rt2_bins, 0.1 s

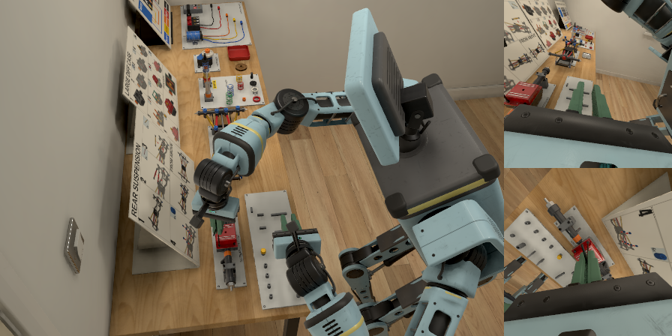R 605 39 153, 0 -1 -100, 93 -37 0, 2. L 420 57 188, 1 -96 -28, -100 -1 -1, 16. Base. Camera 603 755 1147, -8 -68 -73, -99 12 0

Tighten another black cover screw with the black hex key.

0 128 128 128 128 128 169 255 128 128 128 128 128 128 218 128 128 128
